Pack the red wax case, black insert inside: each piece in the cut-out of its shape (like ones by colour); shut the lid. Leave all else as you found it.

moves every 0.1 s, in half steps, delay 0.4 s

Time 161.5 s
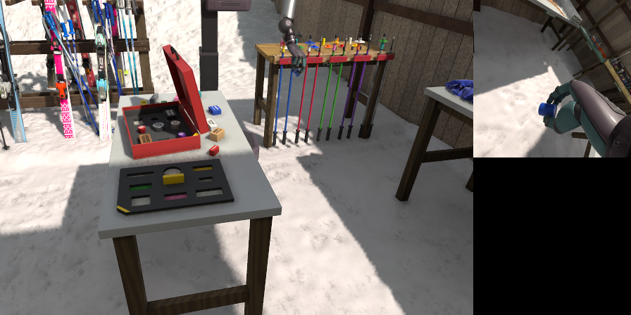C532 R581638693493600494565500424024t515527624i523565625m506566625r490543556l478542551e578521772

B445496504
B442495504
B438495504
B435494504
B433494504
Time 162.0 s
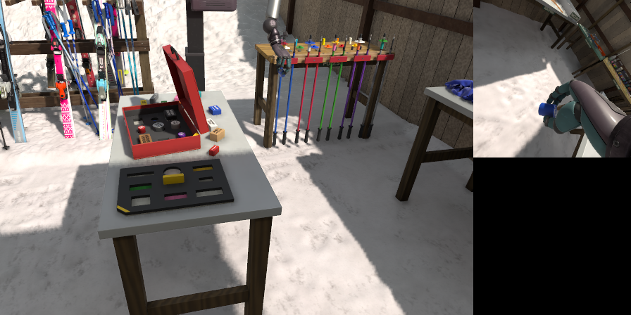C532 R560638690493600494566500425024t515527624i523565625m506566625r490543556l478542551e556521769

B430494505
B428494506
B426494506
B424494505
B422494505
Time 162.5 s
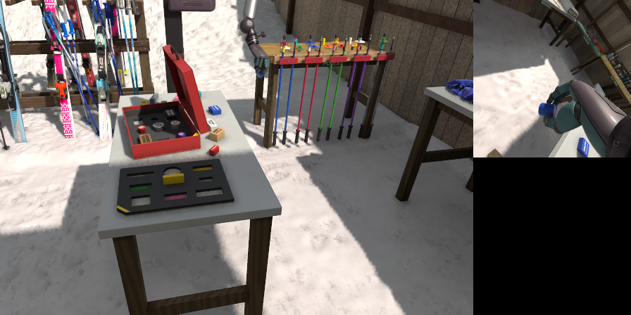C532 R533638685493600494567500426024t515527624i523565625m506566625r490543556l478542551e525521763

B422493505
B421493506
B421493506
B420493506
B420493505
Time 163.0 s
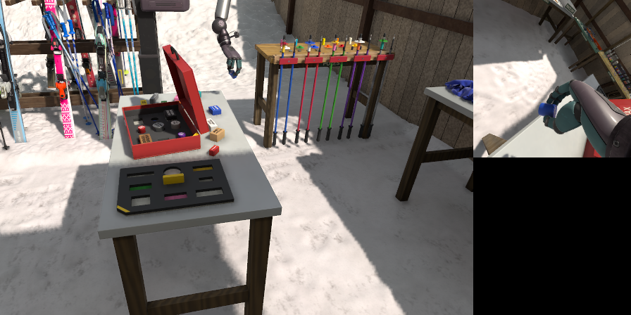C532 R495638678493600493569500427024t515527624i523565625m506566625r490543556l478542551e488521757

B420493505
B421493505
B423494506
B424494506
B425494505
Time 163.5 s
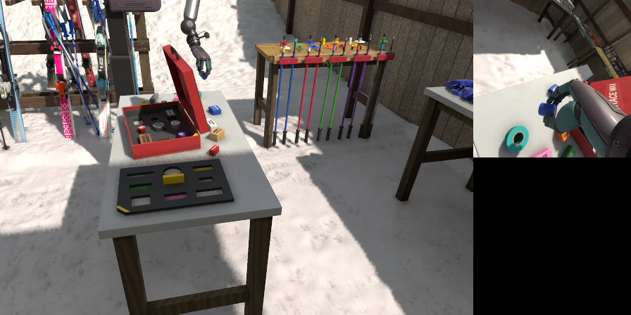C532 R457638671493600493570500429024t515527624i523565625m506566625r490543556l478542551e449521749

B427493505
B429494505
B432494505
B434495504
B437495504
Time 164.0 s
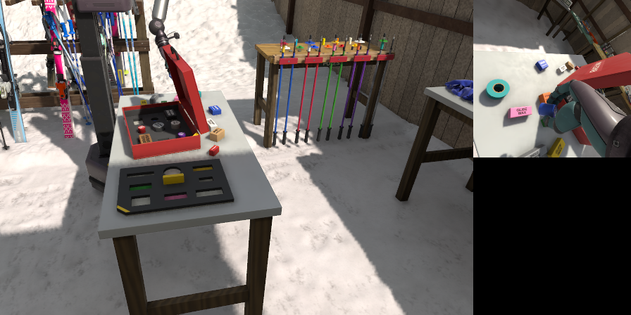C532 R421638663493600493572500430024t515527624i523565625m506566625r490543556l478542551e411521741

B440495504
B443495504
B447495504
B451496504
B455496504
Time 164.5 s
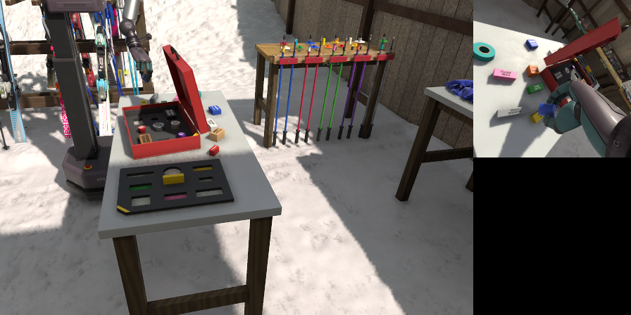C532 R388638655493600493573500431024t515527624i523565625m506566625r490543556l478542551e377521733

R499498502 B459497503
B463497502
B467497502
B472498502
B477498502
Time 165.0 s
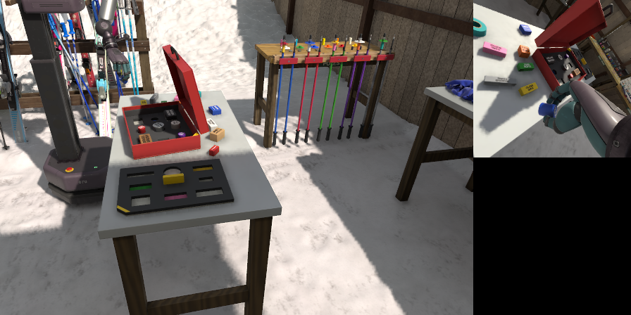C532 R366638649494600493573500432024t515527624i523565625m506566625r490543556l478542551e352521726

B481499501
B486499501
B491499501
B496499500
B499497500
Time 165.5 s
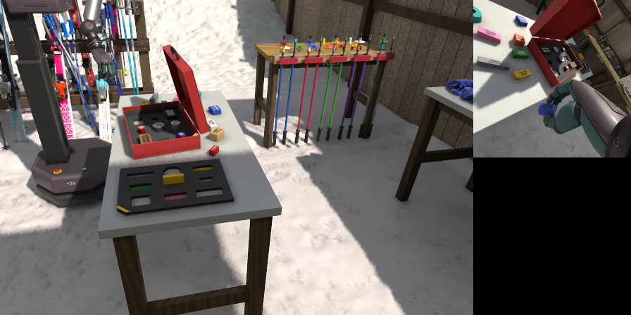C532 R350637645494600493574500433024t515527624i523565625m506566625r490543556l478542551e337521722

B500493500
B500485500
B499478500
B499471500
B499465500
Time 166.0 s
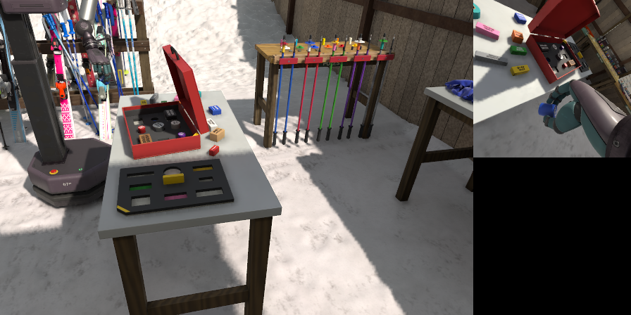C532 R345637643494600493574500433024t515527624i523565625m506566625r490543556l478542551e333521721

B499459500
Rt502513496m500493497 B499453500
B499448500
B499443500
B499438500
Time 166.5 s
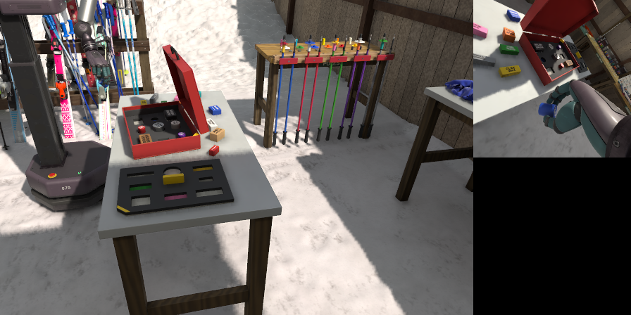C532 R348637632494600493574500433024t515527624i523565625m506566625r490543556l478542551e335521710

B499434500
B499431500
B499429500
B498426500
B498424500
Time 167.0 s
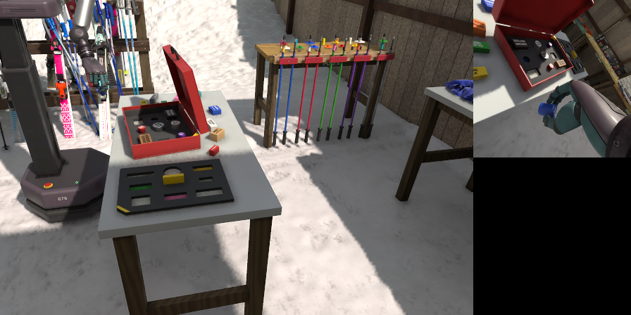C532 R354637605494600493574500433024t516527624i523565625m506566625r490543556l478542551e341521683

B498423500
B499423500
B499424500
B499425500
Rt500513497i500494499 B498426500
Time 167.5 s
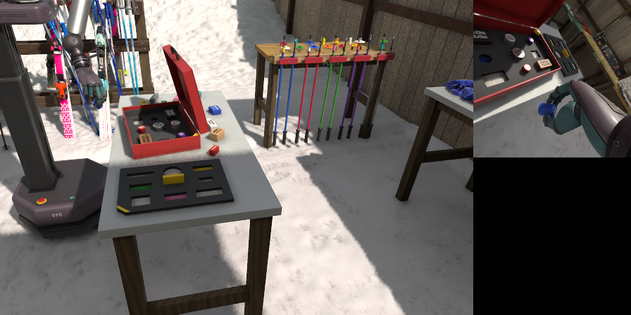C532 R361637569494600493574500433024t516527624i523565625m506566625r490543556l478542551e349520647

B498428500
B499431500
B499435500
B499438500
B499443500
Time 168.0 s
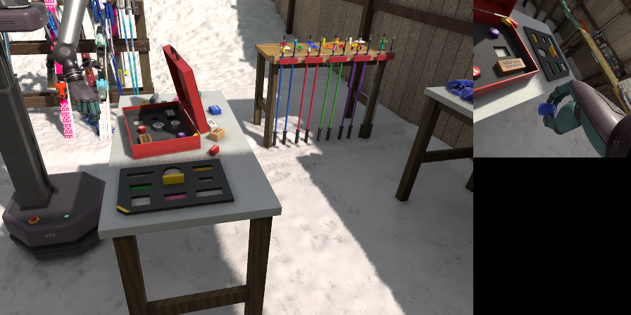C532 R370638531494600493574500433024t516527624i524565625m506566625r490543556l478542551e357520609

B499448500
B499453500
B499459500
B499465500
B499472500
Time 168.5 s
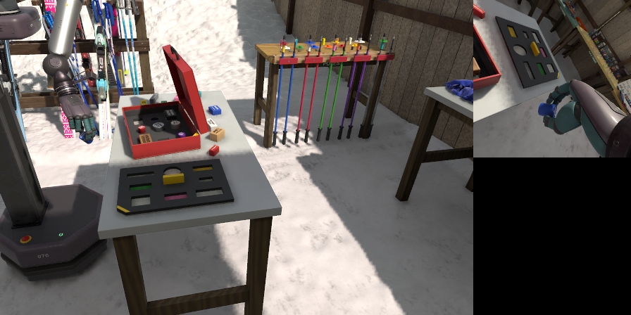C532 R377638498494600493574500433024t515527624i524565626m506566625r490543556l478542551e364520576

B500478500
B500485500
B500492500
B502496500
B510496502
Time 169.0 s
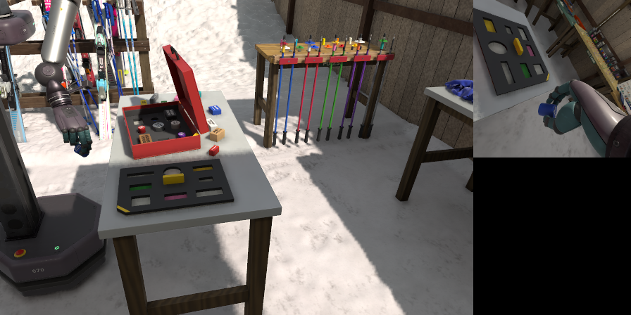C532 R381638479494600493574500433024t515527624i524565626m506566625r490543556l478542551e368520557

B521492506
B532487510
B542482513
B551479515
B558477517
